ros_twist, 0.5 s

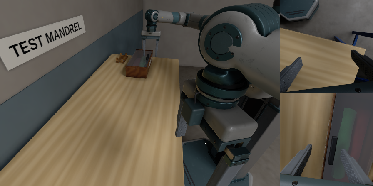R 363 -561 111, 0 0 -100, 92 -38 0, 76. L 497 314 210, 0 0 -100, 0 100 0, 128. Base. Camera 654 478 519, -17 -80 -58, -98 20 0

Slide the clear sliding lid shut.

right_twist: {linear: {x: -0.044, y: 0.019, z: 0.162}, angular: {x: 0.00, y: -0.01, z: 0.00}}
right_gripper: {position: 0.128}
left_twist: {linear: {x: 0.000, y: 0.001, z: 0.000}, angular: {x: 0.00, y: 0.00, z: 0.00}}
left_gripper: {position: 0.128}
cmd_vel: {linear: {x: 0.000, y: 0.000}, angular: {z: -0.002}}
